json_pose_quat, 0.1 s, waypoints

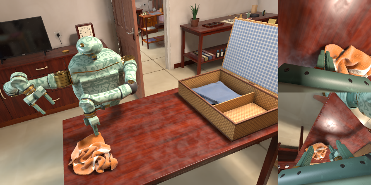R 374 -348 1001, 18 42 -89, -70 69 19, 70. L 526 -127 833, 11 1 -99, 97 19 11, 4. Base. Camera 1452 -129 1596, -82 26 -51, 36 93 -10
{"right": {"position": [0.374, -0.348, 1.001], "rotation": [0.163, -0.355, 0.905, 0.169], "gripper": 0.070}, "left": {"position": [0.526, -0.127, 0.833], "rotation": [0.040, 0.634, 0.771, 0.039], "gripper": 0.004}, "base": [0.000, 0.000, 0.000]}

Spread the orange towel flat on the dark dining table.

{"right": {"rotation": [0.162, -0.355, 0.905, 0.168]}, "left": {"position": [0.526, -0.128, 0.842], "rotation": [0.039, 0.627, 0.778, 0.038], "gripper": 0.001}}
